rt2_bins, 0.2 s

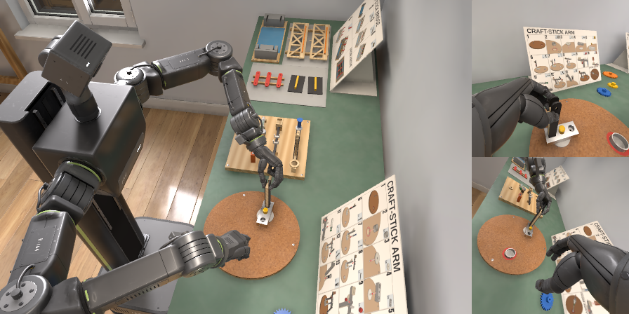R 479 -241 197, 0 0 -100, 56 83 0, 47, tips 13 10 104, 20 69 106, 5 69 105, -9 34 55, -18 33 50. L 529 27 121, -3 -68 -73, -100 6 -2, 8, tips 11 -29 104, 22 -50 105, 5 -50 105, -9 -36 47, -18 -35 43. Base. Camera 604 -599 1014, -16 62 -77, 98 20 -5

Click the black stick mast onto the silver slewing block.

0 128 128 128 128 128 128 107 128 128 128 128 128 128 128 128 128 128 128 128 128 128 128 128 128 124 128 128 128 255 128 128 128 128 127 128 128 128 128 128 128 128 128 128 128 128 128 128
